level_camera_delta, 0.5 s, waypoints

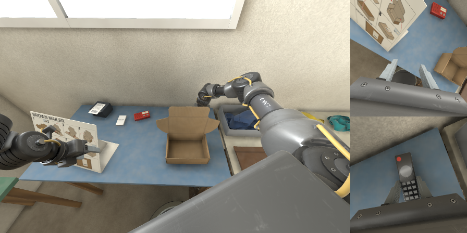R 199 678 653, 7 94 34, 98 0 -19, 41. L -354 456 212, 8 92 38, 93 -21 31, 58. Base. Camera 1521, 0 74 68, 100 0 0

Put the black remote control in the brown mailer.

R541372404509435507489 L500499499500500500500 B500500500
